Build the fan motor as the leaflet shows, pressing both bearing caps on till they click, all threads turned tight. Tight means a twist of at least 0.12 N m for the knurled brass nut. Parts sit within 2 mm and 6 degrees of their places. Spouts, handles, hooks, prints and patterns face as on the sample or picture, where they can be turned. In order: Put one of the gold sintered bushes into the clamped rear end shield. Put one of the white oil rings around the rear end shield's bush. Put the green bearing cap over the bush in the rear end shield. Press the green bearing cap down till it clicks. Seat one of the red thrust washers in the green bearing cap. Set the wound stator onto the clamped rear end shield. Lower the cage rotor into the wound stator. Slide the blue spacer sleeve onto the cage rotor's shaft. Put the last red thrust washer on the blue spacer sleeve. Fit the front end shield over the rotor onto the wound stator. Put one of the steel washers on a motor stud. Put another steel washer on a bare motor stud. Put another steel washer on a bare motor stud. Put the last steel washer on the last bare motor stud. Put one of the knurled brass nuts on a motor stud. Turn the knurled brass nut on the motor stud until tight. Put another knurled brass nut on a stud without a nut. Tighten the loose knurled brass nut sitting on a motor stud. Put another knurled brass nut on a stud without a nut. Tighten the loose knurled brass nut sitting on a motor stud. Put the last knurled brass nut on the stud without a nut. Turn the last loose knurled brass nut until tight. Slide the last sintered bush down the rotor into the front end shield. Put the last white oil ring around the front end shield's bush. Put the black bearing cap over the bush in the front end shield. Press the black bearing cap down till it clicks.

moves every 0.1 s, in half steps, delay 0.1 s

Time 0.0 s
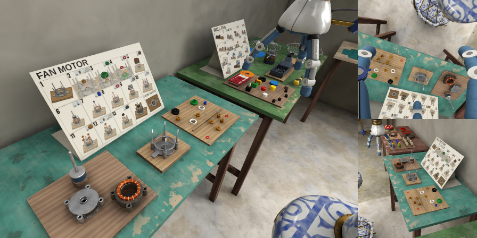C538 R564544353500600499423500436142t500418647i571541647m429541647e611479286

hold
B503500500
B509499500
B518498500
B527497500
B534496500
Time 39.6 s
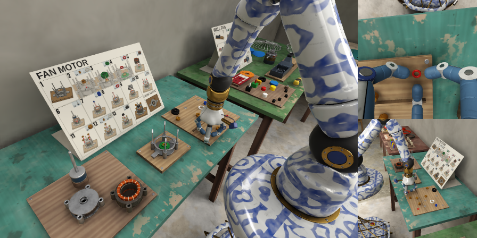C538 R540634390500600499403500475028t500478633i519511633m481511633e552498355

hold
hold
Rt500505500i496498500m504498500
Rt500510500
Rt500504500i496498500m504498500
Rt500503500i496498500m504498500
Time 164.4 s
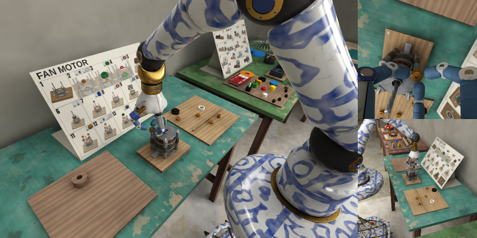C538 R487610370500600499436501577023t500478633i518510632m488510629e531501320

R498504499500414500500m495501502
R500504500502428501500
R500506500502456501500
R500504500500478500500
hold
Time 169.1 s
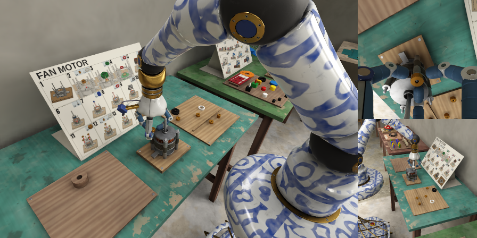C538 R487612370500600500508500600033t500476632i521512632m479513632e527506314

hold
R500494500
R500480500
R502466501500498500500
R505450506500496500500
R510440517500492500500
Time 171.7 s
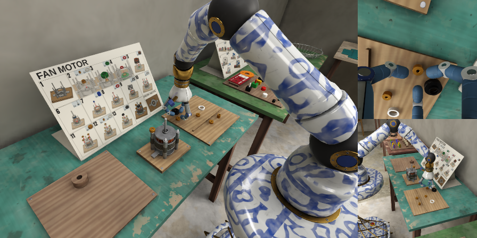C538 R510628416500600499440501580032t500476633i521512633m479513632e529516354

R497532500
R499530502
R500520500
R500510500
R500504500
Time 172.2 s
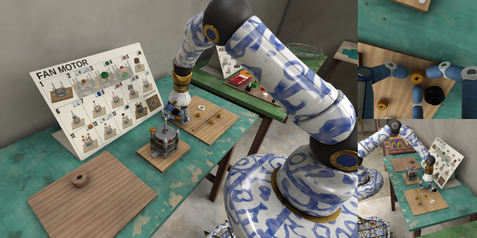C538 R510634416500600499440501580032t500476633i521512633m479513632e527520356

hold
hold
Rt500506500i496498500m504497500
hold
Rt500505500i496497500m504497500
Rt500503500i496497500m504497500
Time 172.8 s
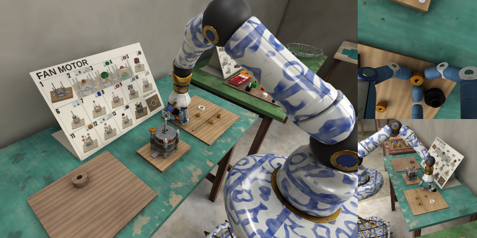C538 R510635416500600499440501580024t500481633i518511633m482510633e527520356

Rt500503500i496497500m504497500
Rt500503500i495498500m504498500
Rt500501500i495498500m501500500
Rt500500499i498499498m502499498
Rt500503497i496497496m505497496
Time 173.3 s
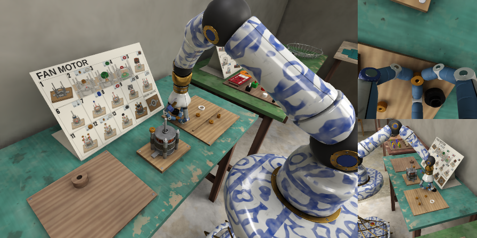C538 R510635416500600499440501580017t500484633i514508634m485508633e527520356

Rm506497496
hold
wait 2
Rm504498498
hold
hold
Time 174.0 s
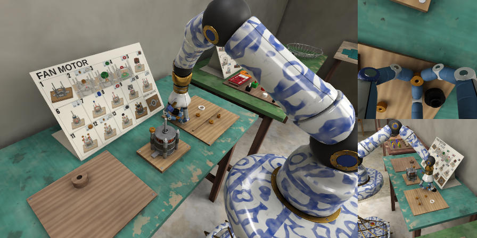C538 R510635416500600499440501580015t500484632i514507632m486507632e527520356

R500484497500496500500
R499466492500492500500
R494456481500484500500
R489456470500476500500
R485456462500468500500
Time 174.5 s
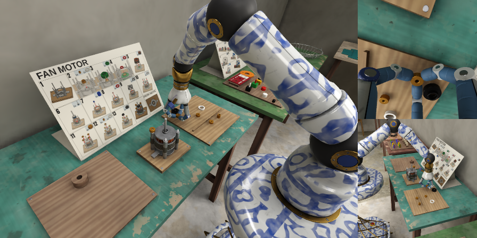C538 R509628413500600499433500575015t500484632i514507632m486507632e529514351

R484456460500464500500
R484458460500464497500
R484462460500464497500
R484466460500464500500
R485468458500464500500e515474469
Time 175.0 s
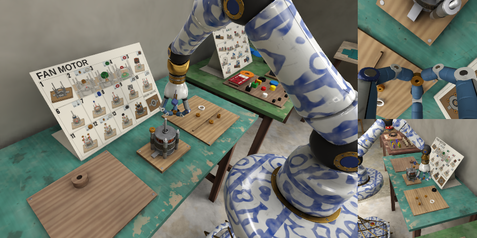C538 R505616402500600500413500549015t500484632i514507632m486507632e534504343

R484470457498464499500e513478470
R483472459498464499500e516478474
R484472460500464500500e516478477
R484476460500464500500e516480477
R484480460498466499500
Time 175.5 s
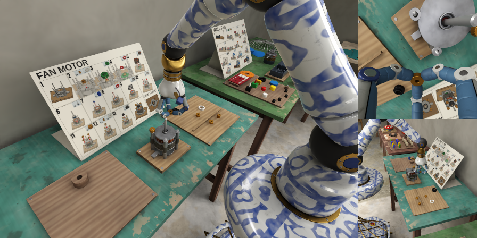C538 R500609391500600500401500516015t500484632i514507632m486507632e538498335

R486484464498468499500
R489492470500474500500
R490498476500480500500
R493506483498486499500
R495510489497490500500
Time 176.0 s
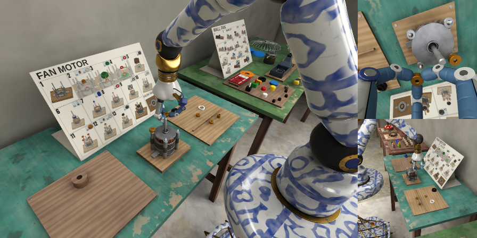C538 R497606382501600500400501491015t500484632i514507632m486507632e540496332

R498508496
hold
Rt500502499m504497497
hold
R502500501
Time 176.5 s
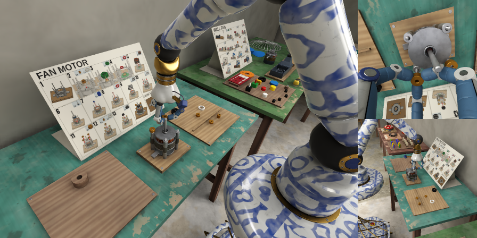C538 R497608381501600499401500488015t500484632i514507632m486507632e540496333

R502506501
R502512501
R500514500
R500512500i496497497m505498497
R501510498
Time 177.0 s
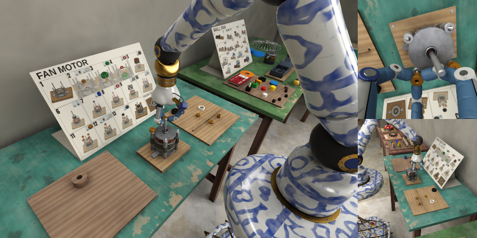C538 R497610382501600499401500488015t500484632i513507632m486507632e539497334

R501510498502502501500t500503498
R500506500502520501500m505497497
R502502501500542500500
R502500501500568500500
R502500501500582500500t500504498i495496497m506497496e480510476
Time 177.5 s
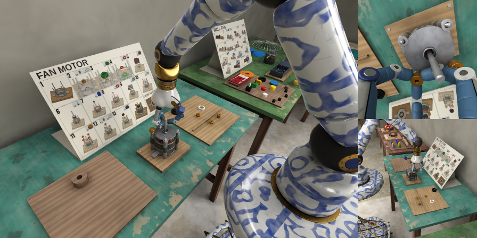C538 R497612382500600500400500503015t500484632i514507632m486507632e538498333

R500500500500556500500
R500500500500520500500m506496496
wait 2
Rt500503498i495498497m504497497
Rt500501499i498499499m502499499
Rt500499500i501500500m499500500
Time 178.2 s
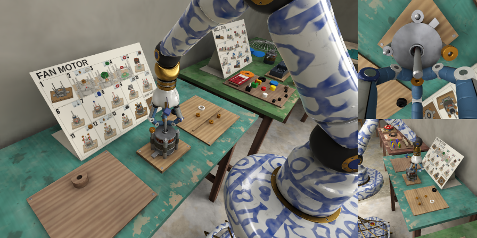C538 R497612382500600500409500542017t500483632i515507632m486508632e535499330

Rt500499500i501501500m499501500
Rt500498500i502501500m498501500
Rt500497500i502501500m498501500
Rt500496500i503502500m497502500
Ri503502500
Ri502502500m498502500
Ri501502500
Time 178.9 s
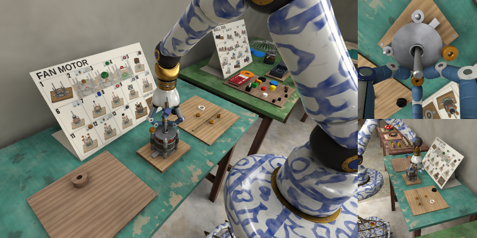C538 R497612382500600500409500542026t500479632i519509632m482510632e535499330

R500498500t500499501m499501501
R500492500
R500488503
R504490515
R509496529
R519500533
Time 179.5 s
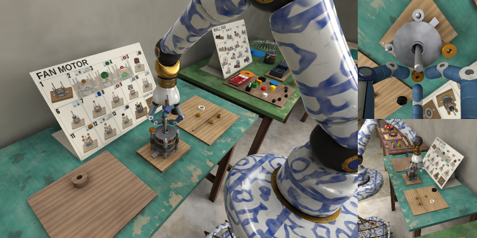C538 R497610383500600500409500542028t500478633i519510632m481511633e536498330

R530502526i498500500
R540502513
R537502496i496494499
R522502479i497494499
R506504467i500494500
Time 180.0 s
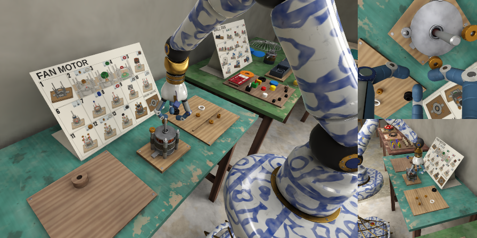C538 R504610388500600500409500542029t500478633i517516632m481511633e538497333

R484504467i503496501
R469502471i506497503
R462502485i507499504
R461502500i508504505
R477502518i508504504
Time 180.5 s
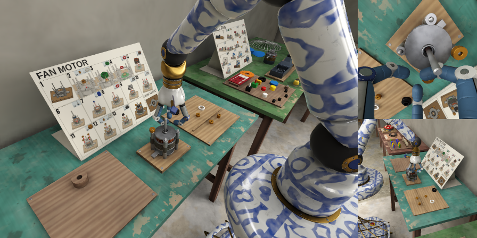C538 R500610381500600500409500542024t500478633i516503630m481511633e538497330

R498500530i502505501
R520498531i499503500
R530500526i496501499
R538502512i492499497
R538502498i492494496
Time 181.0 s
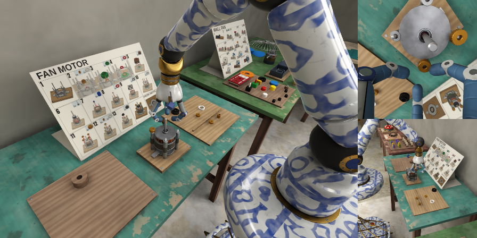C538 R500610388500600500409500542033t500478633i525516635m481511633e537498333

R525502478i493493496
R507502466
R484502467i501496500e493500475
R471502472i504497502
R462502485i506498503
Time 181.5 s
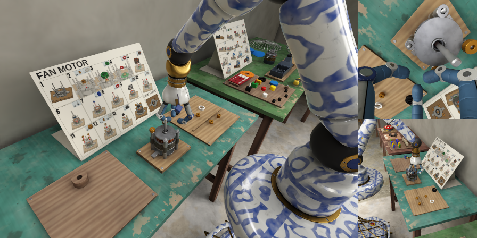C538 R504610383500600500409500542024t500478633i512510629m481511633e539496331

R460500499500500500500i509503506
R477500518i508505505
R497500532i504508504
R519500533i501504501
R530500526
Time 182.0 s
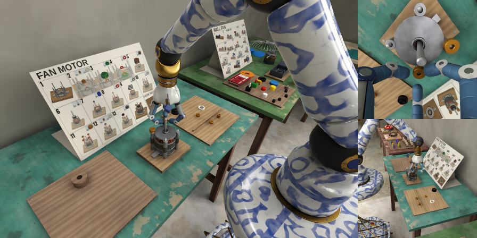C538 R498610385500600500409501542030t500478633i523508634m481511633e535499331

R538502515i493500498
R538504498i492495497
R523504477i494494497
R505502465i497494499
R485502465i501495501
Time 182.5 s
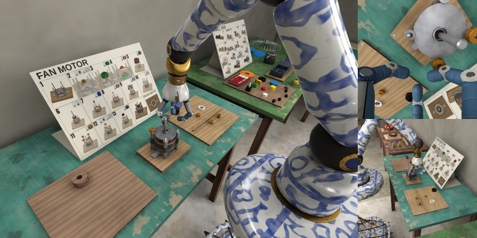C538 R505610387500600500410500543027t500478633i514515631m481511633e539496333

R471502472i504497502
R463502484i507498504
R462502498i509500505
R479504517i509502505
R499504529i509504505
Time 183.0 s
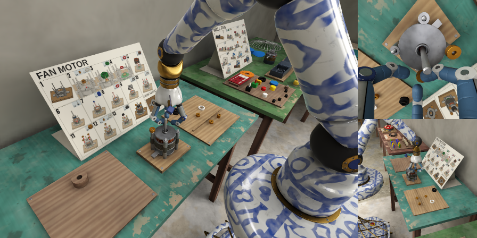C538 R498610382500600500409500542024t500478633i515505629m481511633e536498331

R519504533i509505506
R531506529i505507506
R535508513i503507505e506496502
R534508497i500507505
R520510482i499504505
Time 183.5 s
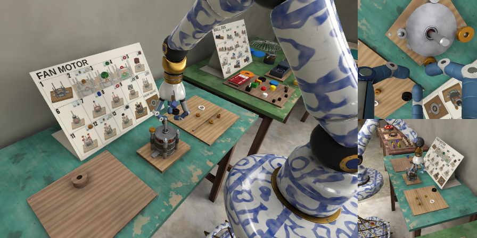C538 R503610388499600499409500542031t500478633i524511632m481511633e538497333

R507510473i498503504
R489510470i499500504
R473510472i501499505
R463508484
R463506496i509502507
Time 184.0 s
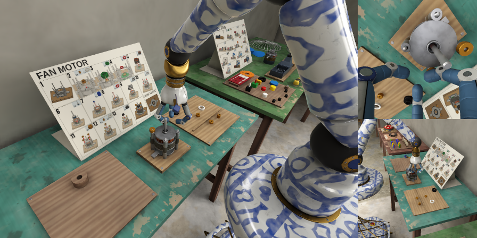C538 R501610382500600500409500542024t500478633i512510630m481511633e538497330

R478506514i511504507
R497506529i512507507
R516506533i511509507
R529508528i509509507
R534510514i505508506
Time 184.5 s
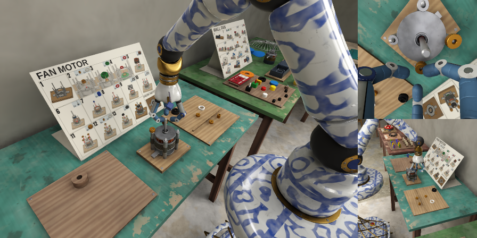C538 R499609386500600499409500542029t500478633i523507632m481511633e536498333

R536514501i499505505
R525516486i493503504
R513516475i491498503
R507516480i490494502
Ri493489502
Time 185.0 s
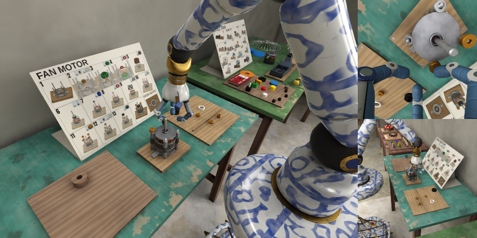C538 R504609385498600499409498542036t500478633i524523634m481511633e540495332

Ri495486502
R508514499i495484501
Ri495483500
R507514497i495481499
R496514488i494480498
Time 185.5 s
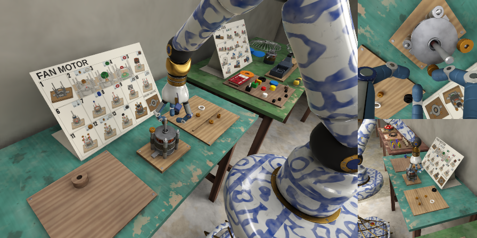C538 R504609384498600500409498542034t500478633i520523634m481511633e541495331

R482514480i495479498
R472512485i497480498
R472510495i502483499e471522492
R484506513i506491501e477518501
R500504527i508498503
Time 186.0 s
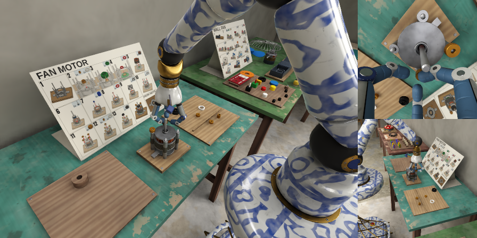C538 R498610382500600500409500542020t500478633i510500629m481511633e536499330

R520504531i510501504
R532506527i507505504
R537506514i505506503
R536506498i503507503
R521500483i501505503
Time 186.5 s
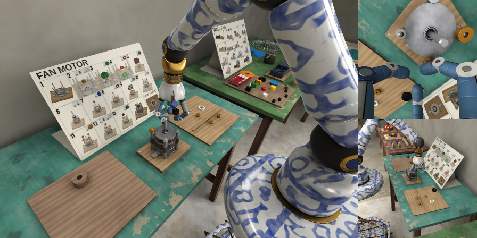C538 R503610388500600499409500542029t500478633i523503631m481511633e538497333

R501490474i500504502
R481486472i498506501
R468490480i496504499
R465500488i497503499
R469508493500498500500
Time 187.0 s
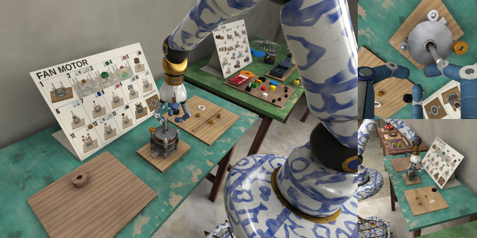C538 R500608382500600500409500542029t500478633i520511633m481511633e538497329

R482514497500486500500
R494516501500468500500
R499510502500438500500
R500504500500416500500
R500502500500428500500e508496513
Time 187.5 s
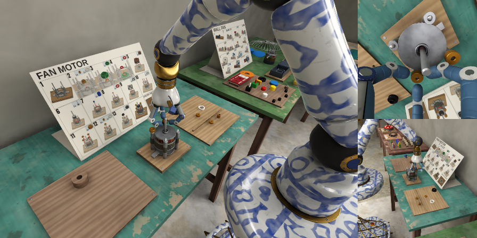C538 R497611382501600500402501517028t500478633i519511633m481511633e537498332

R500506500500454500500
R500506500500478500500
hold
hold
hold
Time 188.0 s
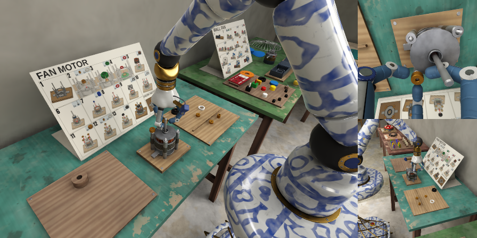C538 R497612382501600500402501479028t500478633i519511633m481511633e538497334

Rt500505500i495497500m504497500
hold
Rt500505500m505497500
Rt500504500i495497500m505497500
R501500498500502500500t500504500i495497500m505497500
R500500500500504500500t500500499i499499499m501499499
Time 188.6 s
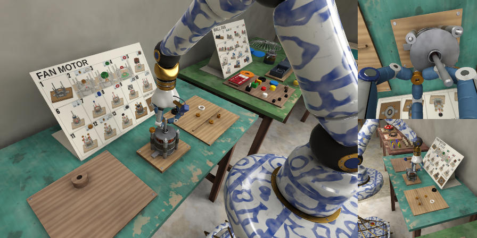C538 R497612382501600500402501479017t500483633i514508634m486508633e538497334

R500500500500512500500t500504496i492496494m508496494
R500502500500522500500t500510493i486492488m514492488
R500500500500536500500t500513491i482490485m518490485
R500498500500548500500
R500498500500554500500m516490487
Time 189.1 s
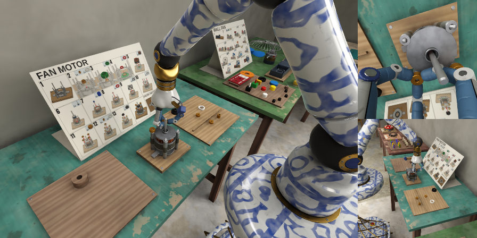C538 R497612382501600500400501501013t500485632i513507632m488507632e537498333

R501498498500556500500i483492487
R501498498500554500500
R501498498500554500500e488506482
R501498498500554500500
R501498498500554500500i482494487m514488488
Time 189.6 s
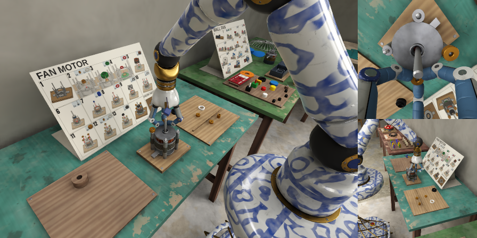C538 R497612382501600499414501550013t500485631i514505632m490508631e534500329

R501498498500554500500
R500498500500556500500m513487487
R501498498502554501500
R501498498502550501500
R500498500500532500500
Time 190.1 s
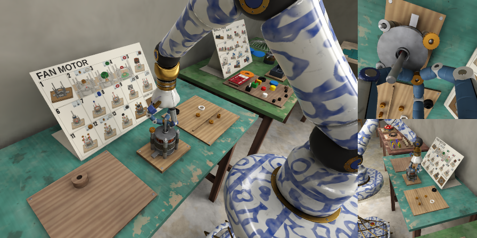C538 R497612382500600500449500586013t500485631i514505632m490508631e532501326

Ri480495486m512486487
hold
hold
Rt500506496i490497494m507493494
Rt500501500i499500500m501500500
Rt500499500i501500500m499500500
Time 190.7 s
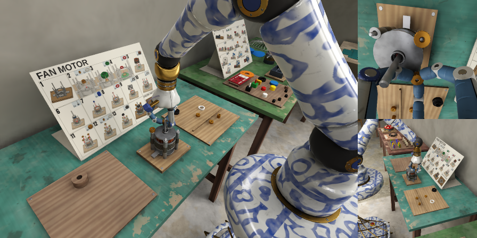C538 R497612382500600500457501590014t500484632i515505632m490509632e531501326

Rt500498500i501501500m499500500
Rt500498499m498500499
Rt500498499i501502499m498500499
Rt500492501i505506500m491503500
Rm490503500
Rt500496501m493502501
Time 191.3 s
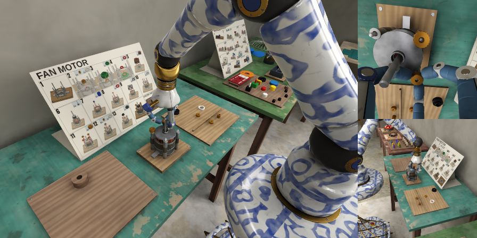C538 R497612382500600500457501590022t500480632i518507632m486511632e531501326

Ri501502500
hold
Ri500501500
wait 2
R501492498e499500492
R501480498
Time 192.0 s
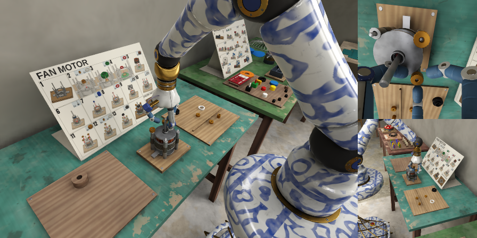C538 R497612382500600500457501590033t500476633i521512632m479513632e531501326

R505474503500496500500
R511476515500490500500
R517484524500484500500
R525492530500476500500
R532498537500470500500
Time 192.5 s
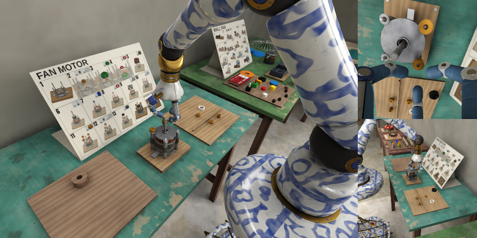C538 R501607386500600500447500585033t500476633i521512632m479513632e535499328

R536502542500466500500
R537506545500464500500
R538508546500466500500
R537510545500466500500
R538514544501466498500
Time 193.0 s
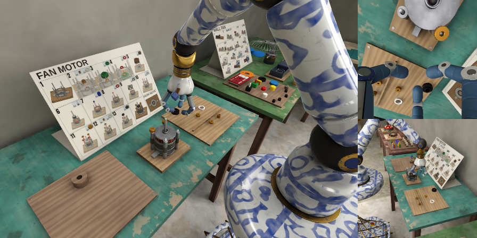C538 R511608398500600499422501563033t500476633i521512632m479513632e538499338

R537516545501464498500
R537516545500464500500
R538518544500466500500e508512537
R538520544500466500500e506514536
R537524545500466500500
